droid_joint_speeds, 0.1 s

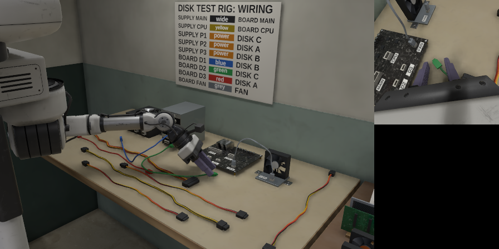R joints -70 72 94 114 -85 -50 -163, 756 -50 23, 37 -60 -71, -84 -54 1, 38. Torso joints 654. Base. Camera -4 -715 549, 66 67 -34, 71 -70 0

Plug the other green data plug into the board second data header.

[0.04, -0.03, 0.02, -0.04, 0.04, 0.02, 0.00, 0.66, 0.000, 0.000, 0.000, 0.00]
